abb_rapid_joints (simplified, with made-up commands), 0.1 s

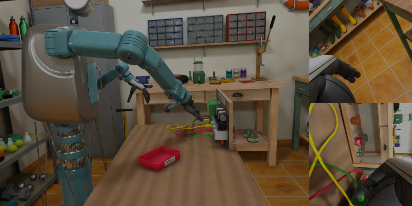R joints 95 24 -127 79 6 -12 43, 639 -102 61, 63 -12 -77, 18 98 -1, 12, tips 15 28 124, 15 65 125, 7 43 75. L joints -9 36 2 144 24 -89 28, 341 285 86, -11 0 -99, -99 0 11, 96, tips 15 12 123, 21 -106 124, 4 -106 125. Torso joints 274. Base. Camera 394 -1218 371, 3 98 -20, 100 -4 -6
T_ROB_R: MoveAbsJ [95.4,24.4,-127.3,79.1,6.4,-11.7,42.9], v10, fine, tool0;
T_ROB_R: g_MoveTo 11.5;
T_ROB_R: Set_thumb [14.8,27.8,124.1];
T_ROB_R: Set_index [15.1,65.3,125.4];
T_ROB_R: Set_middle [6.6,43.3,74.7];
T_ROB_L: MoveAbsJ [-9.2,36.0,1.5,144.0,24.0,-89.5,27.7], v10, fine, tool0;
T_ROB_L: g_MoveTo 96.0;
T_ROB_L: Set_thumb [15.1,12.0,123.1];
T_ROB_L: Set_index [21.2,-105.7,124.2];
T_ROB_L: Set_middle [4.1,-106.2,125.3];
Set_torso [273.6];
Set_base [0.0,0.0,0.0];

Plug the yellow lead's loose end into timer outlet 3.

T_ROB_R: MoveAbsJ [99.9,27.0,-129.0,89.0,7.2,-17.0,43.7], v400, fine, tool0;
T_ROB_R: g_MoveTo 11.6;
T_ROB_R: Set_thumb [14.8,27.7,124.1];
T_ROB_R: Set_index [14.8,65.4,125.4];
T_ROB_R: Set_middle [6.6,43.2,74.8];
T_ROB_L: MoveAbsJ [-9.3,36.0,1.5,143.9,24.0,-89.3,27.6], v10, fine, tool0;
